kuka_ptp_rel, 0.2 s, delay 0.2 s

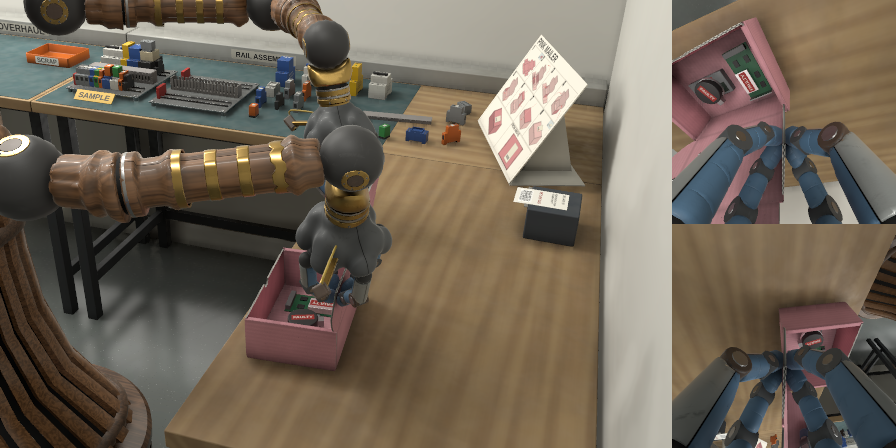R joints 30 85 -77 53 99 -96 -112, 856 -219 1041, -13 33 -94, -70 63 32, 4, tips 0 -12 179, 13 1 179, 1 12 179, -13 0 178. L joints 31 89 -85 92 81 -83 -2, 787 63 1046, 21 -12 -97, -43 88 -20, 6, tips 0 12 178, 12 -1 179, 0 -13 178, -12 0 179. Torso joints 319. Base. Camera 1129 -1169 1707, -25 84 -49, 95 30 2

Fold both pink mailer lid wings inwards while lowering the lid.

R: PTP_REL {A1 2.72, A2 0.20, A3 -0.98, A4 5.79, A5 -0.52, A6 2.73, A7 10.66}
R: GRIP(0.0)
R: SET_index({index_x 0.5, index_y -0.9, index_z 0.1})
R: SET_ring({ring_x -0.7, ring_y 1.0, ring_z -0.5})
L: PTP_REL {A1 -0.71, A2 0.60, A3 -0.41, A4 -0.12, A5 -0.40, A6 -0.60, A7 2.69}
L: GRIP(0.0)
SET_torso({t1 -1.1})
